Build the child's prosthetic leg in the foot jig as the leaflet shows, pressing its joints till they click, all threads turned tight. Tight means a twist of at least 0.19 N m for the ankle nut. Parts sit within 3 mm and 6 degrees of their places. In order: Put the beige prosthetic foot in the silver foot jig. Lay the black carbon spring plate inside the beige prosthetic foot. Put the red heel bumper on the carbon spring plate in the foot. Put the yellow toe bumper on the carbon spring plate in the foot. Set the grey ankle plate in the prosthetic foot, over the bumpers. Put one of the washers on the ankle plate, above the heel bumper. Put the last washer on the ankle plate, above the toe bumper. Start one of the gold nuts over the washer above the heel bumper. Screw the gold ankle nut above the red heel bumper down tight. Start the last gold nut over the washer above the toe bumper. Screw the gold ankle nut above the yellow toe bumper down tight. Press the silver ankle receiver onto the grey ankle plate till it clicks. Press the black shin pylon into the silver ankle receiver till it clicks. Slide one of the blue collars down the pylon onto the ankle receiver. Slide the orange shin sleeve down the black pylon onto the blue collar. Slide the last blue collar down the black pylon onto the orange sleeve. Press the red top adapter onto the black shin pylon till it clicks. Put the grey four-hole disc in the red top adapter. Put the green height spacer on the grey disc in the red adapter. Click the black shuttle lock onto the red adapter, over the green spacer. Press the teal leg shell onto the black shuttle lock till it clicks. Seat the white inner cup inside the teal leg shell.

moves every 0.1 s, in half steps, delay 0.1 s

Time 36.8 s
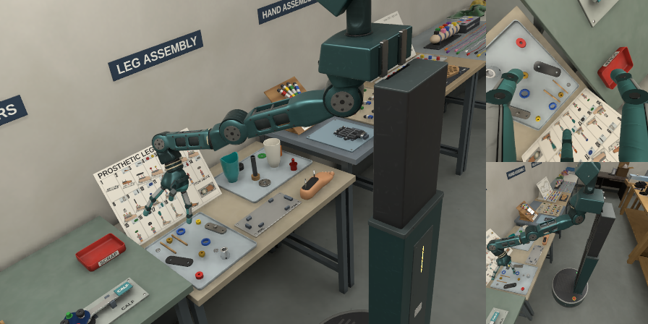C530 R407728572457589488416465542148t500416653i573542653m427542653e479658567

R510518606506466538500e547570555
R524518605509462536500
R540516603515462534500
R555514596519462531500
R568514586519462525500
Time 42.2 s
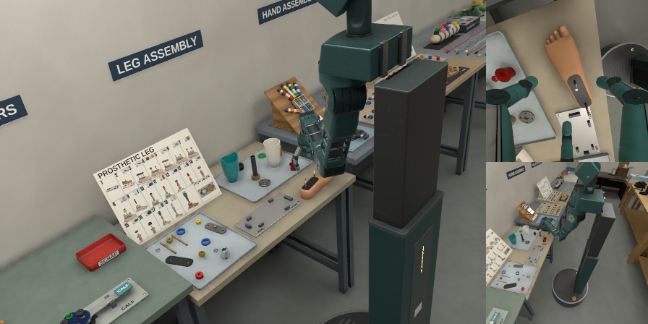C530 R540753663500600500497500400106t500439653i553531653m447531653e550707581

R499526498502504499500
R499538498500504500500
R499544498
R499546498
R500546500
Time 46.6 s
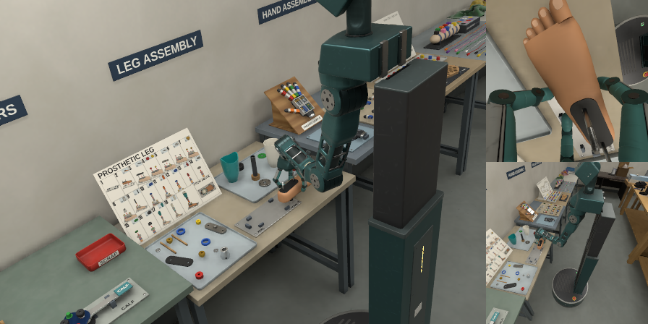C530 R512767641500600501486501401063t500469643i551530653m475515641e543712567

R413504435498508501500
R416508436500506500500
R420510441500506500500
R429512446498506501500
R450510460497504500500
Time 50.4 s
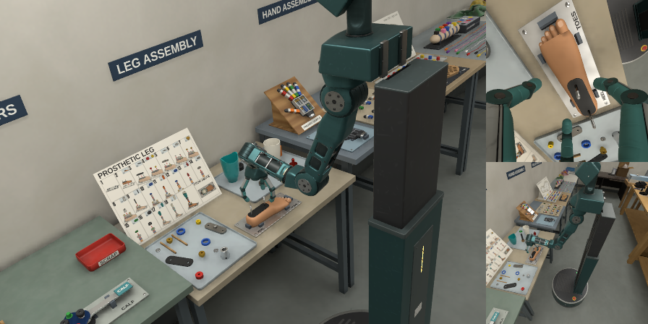C530 R485755621501600500479500402088t500450653i549528653m456525653e532710564

R498464501t500511493m510494493
R500484500t500511488m510494488
Rt500507495i495497500m504498499
Rt500504501i487492499m507496498
Rt500500499i496498500m502499495
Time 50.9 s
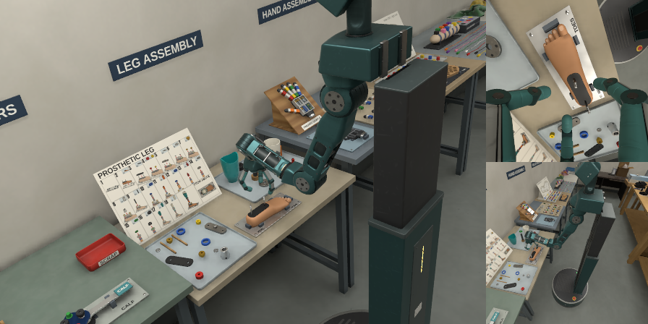C530 R485750621501600500479500402066t500464645i544525652m468518646e531709564

Rt500501495i496498500m501499494
Ri494497495m499501495
Ri490494489 B503500500
R500498500t500501498i494496493 B515500500
Ri496498494 B531500500
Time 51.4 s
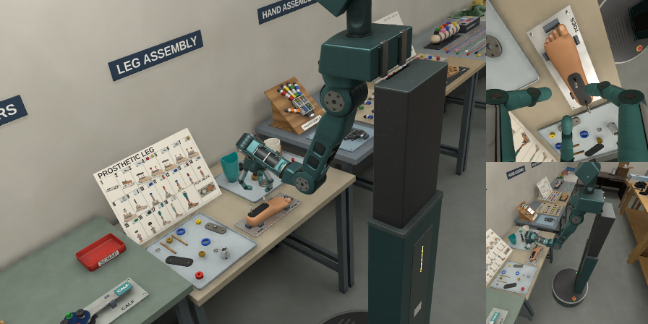C530 R484750623501600500479500402054t500465640i533519644m470517639e529709566

R495504506t500501502i497498500m503498499 B544500500
Rt500503503i491495498m508495497 B548500501
Rt500499500i498499496m499500500 B545500501
Rt500501499i498499498m501499500 B535500500
Rt500498498i503502498m496503502 B519500500
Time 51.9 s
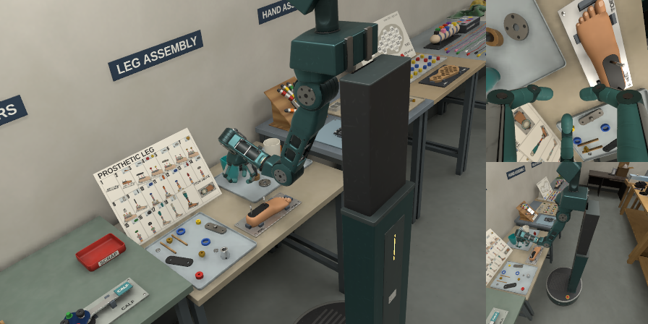C530 R466751641502600499479500402048t500466641i527516640m473516638e512709583

hold
Rt500499499
hold
hold
hold
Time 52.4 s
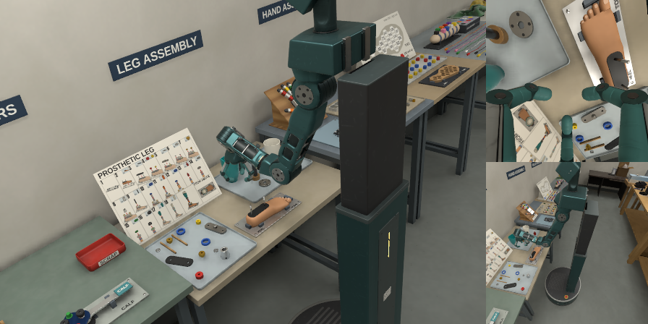C530 R466750640501600500479500402052t500466639i530517640m471517639e511709583

hold
hold
hold
hold
hold
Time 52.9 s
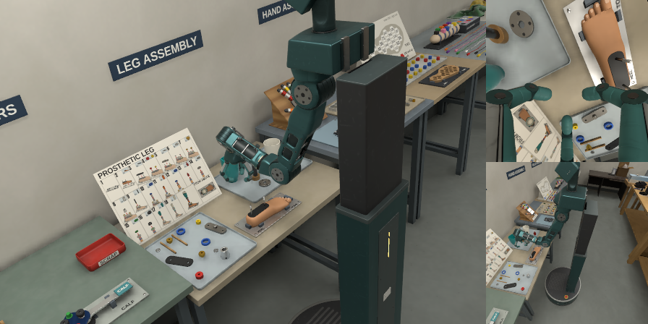C530 R466750640501600500479500402052t500466639i530517640m471517639e511709583

R498506501
R500520500e500518500
R502534499e500536500
R502538499e500544500
R500532500e498536501
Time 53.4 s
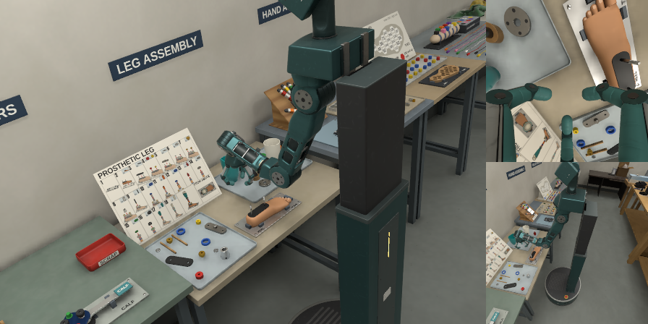C530 R466757640501600500479500402052t500466639i530517640m471517639e511716583

R498518501e498520501
hold
hold
hold
hold
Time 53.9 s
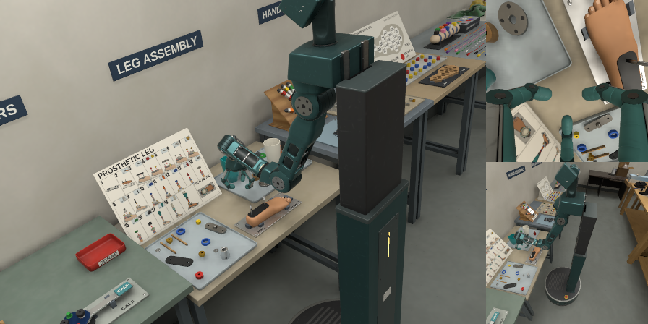C530 R466759640501600500479500402052t500466639i530517640m471517639e511718583

R497500492502508503500
R491500484505520506500
R484500472510534513500
R478500461516546521500
R476502455515554529500
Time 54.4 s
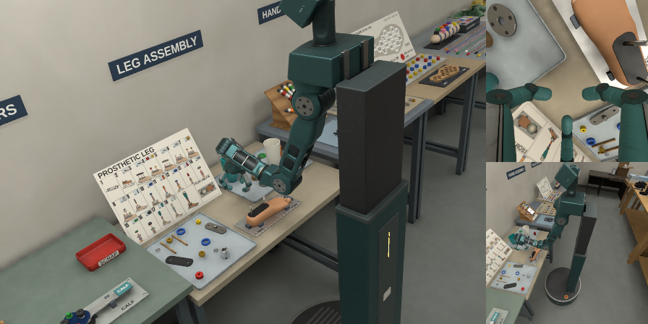C530 R462759635492599508456504410052t500466639i530517640m471517639e512719579

R475502454512556536500
R473502455510554540500
R473502455505552544500
R473502455498552547500
R473502455492550549500
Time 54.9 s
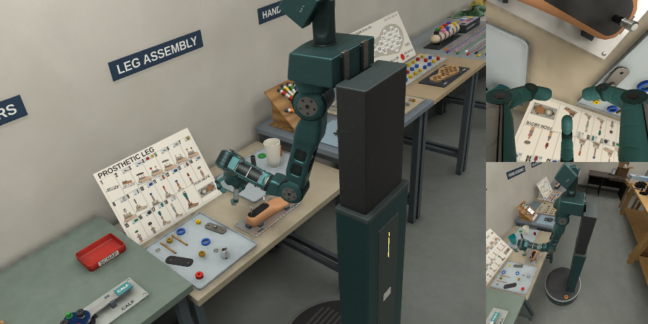C530 R454759623464589526419484443052t500466639i530517640m471517639e519722571

R473500455486548548500
R471500455478548547500
R469502453470548543500
R469502453462548539500
R468500451455546534500
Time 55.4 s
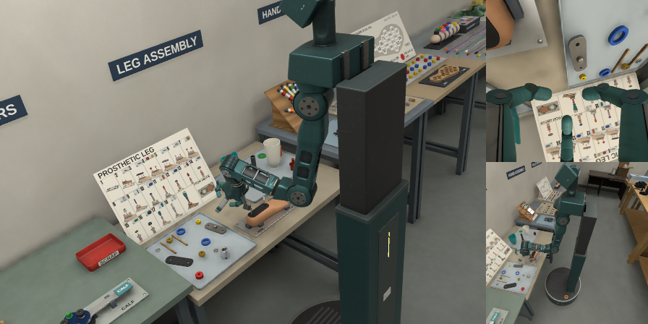C530 R446759610442576530419442492052t500466639i530517640m471517639e524724568

R467500453452546529500
R465498451450546523500
R465498451447544520500
R465500451446544516500
R465500454446546511500
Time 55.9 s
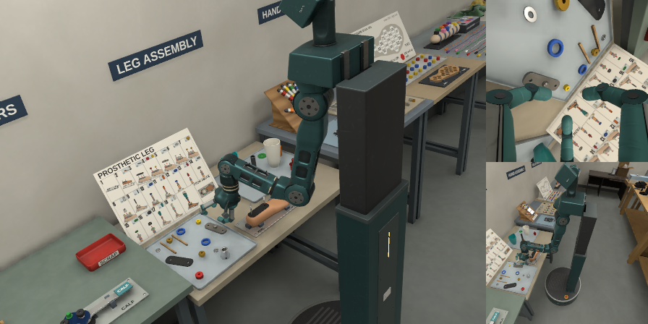C530 R436759595438575521443438553052t500466639i530517640m471517639e521723569

R465500454446548501500
R466502455448548492500
R466506458452548483500
R469510459456548475500
R470514460461550472500
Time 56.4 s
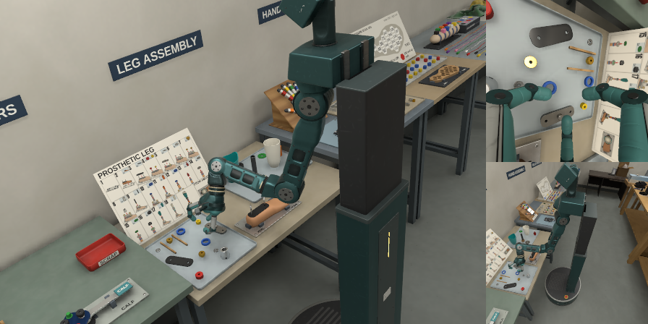C530 R428761582454588510475477594052t500466639i530517640m471517639e510720572

R472518463466552468500
R472520463472552466500
R471522462477554467500
R471524462483556468500
R471524462489558468500
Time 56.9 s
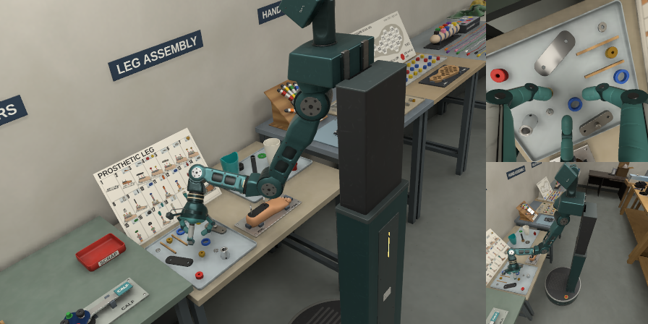C530 R420767572487599502523502597052t500466639i530517640m471517639e496714572

R471526459492562476500
R471528459495564486500
R477524463498556494500
R480518467500546500500
R486514478501534502500
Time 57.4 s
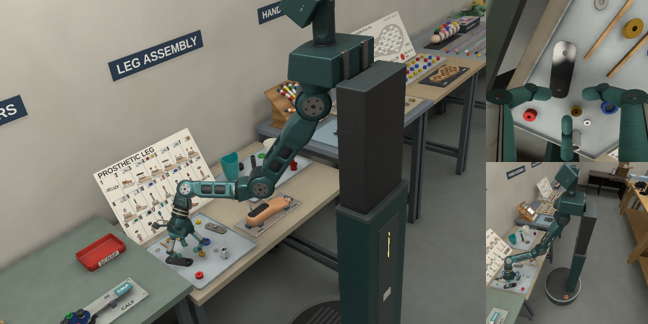C530 R413773561501600500570500572052t500466639i530517640m471517639e491711567

R493510488501520502500
R496504495
R499500498500502500500
hold
hold
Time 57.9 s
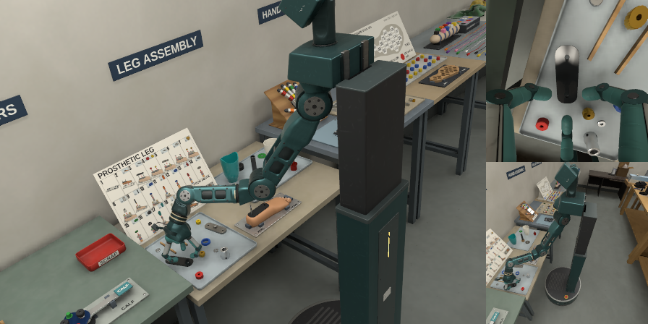C530 R412775559500600500576500565052t500466639i530517640m471517639e491711566

hold
R507498510
R514496522502500499500
R523492537504500495500
R530486553505500494500
R531486554505500494500
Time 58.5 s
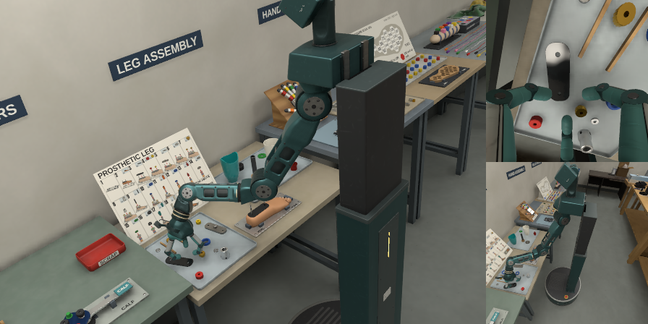C530 R416773566502600502576497565052t500466639i530517640m471517639e494713568

R529488545505500494500
R520492533505500496500
R512496519503500498500
R506498508
hold
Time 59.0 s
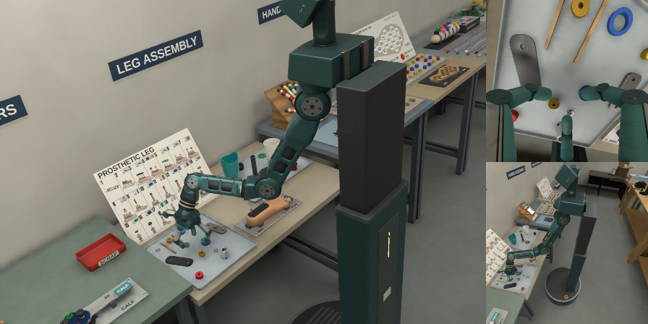C530 R422771575506600505576492564052t500466639i530517640m471517639e497714570

hold
hold
Rt500497505i505503507m495503507
Rt500489513i510506513m490506513
Rt500484512i512507511m488507511
Rt500482507i512507505m488507505
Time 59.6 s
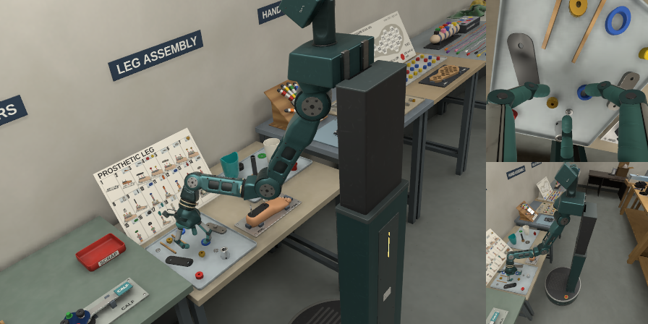C530 R422771575506600506576492564074t500455651i540523651m461523651e497714570

Rt500484502i515508502m485509502
Rt500484500i516509501m483510501
Rt500482499i517510500m483510500
Rt500481500i516509500m484509500
Rt500483500i516509500m485509500
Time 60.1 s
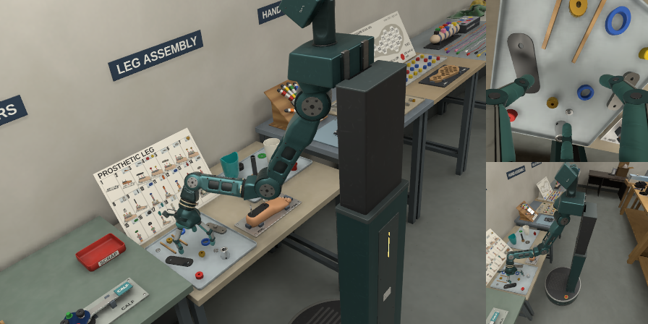C530 R422771575506600506576492564129t500426653i563536653m437536653e497714570

hold
R500502500
R498508501502502499500t500498500
R498516501500502497500
R500522500
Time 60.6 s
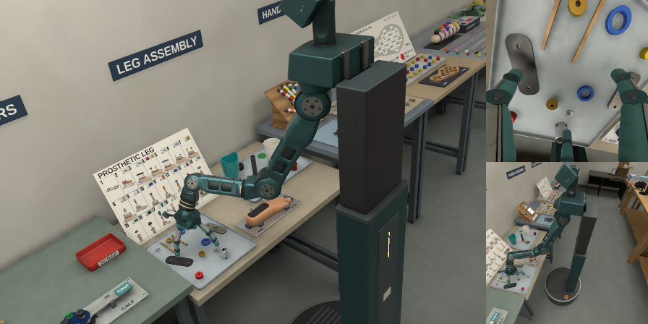C530 R422773575507600506577491564148t500415653i574542653m427542653e496714570

R500524500
R500522500
R500514500
R500506500t500501500
hold
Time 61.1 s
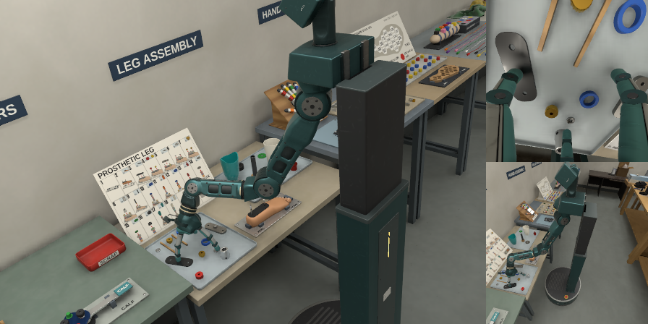C530 R422777575507600505577491564148t500415652i573542653m427542653e496714571

hold
R508504504
R516504508
R520502510t500502501
R520502510t500503501
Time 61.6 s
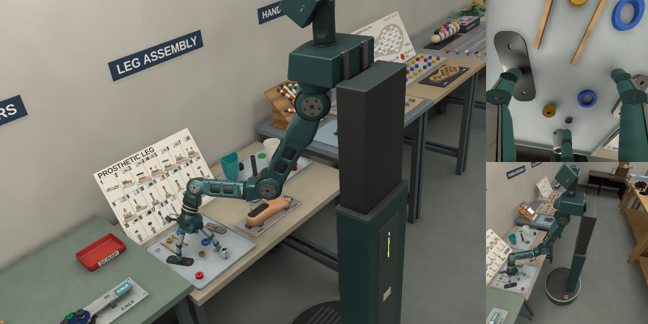C530 R424777576506600505577492564148t500414652i573542653m427542653e498715571

R517498510
R513490508t500503501
R507482502
R501476502t500503500i497498500m503499500
R499484498t500508500i492496500m507496500
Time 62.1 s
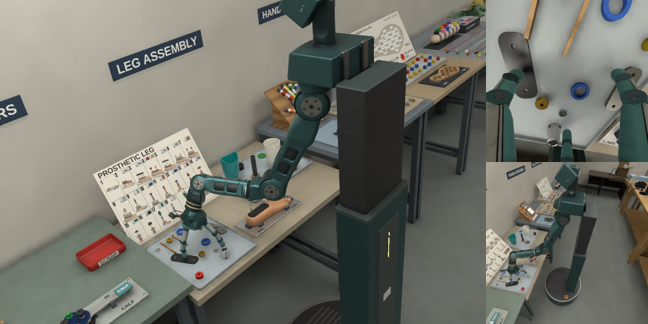C530 R427774578507600506577491564148t500418653i573542653m428542653e501716571

R498494497t500511499i490494499m510494499
R496500495t500510499i492495499m509495499
R495500494t500507499i491495499m509495499
R495500494498500501500t500505500i490494500m510494500
R498500494t500505500i490494500m511494500
